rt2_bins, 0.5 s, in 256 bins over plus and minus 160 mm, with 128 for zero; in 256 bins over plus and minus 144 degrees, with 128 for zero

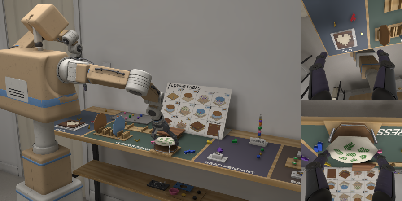R 404 -475 56, 49 7 -87, -14 99 1, 112, tips 0 -64 146, 0 64 147. L 370 176 261, 0 0 -100, 0 -100 0, 126, tips 0 75 146, 0 -74 147. Base. Camera -870 -1413 692, 75 61 -26, 63 -78 -1

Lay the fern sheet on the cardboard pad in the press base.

0 128 128 109 128 128 128 59 128 128 128 128 128 128 128 128 128 128 128 128 0 128 128 128 128 128 128 128 128 128
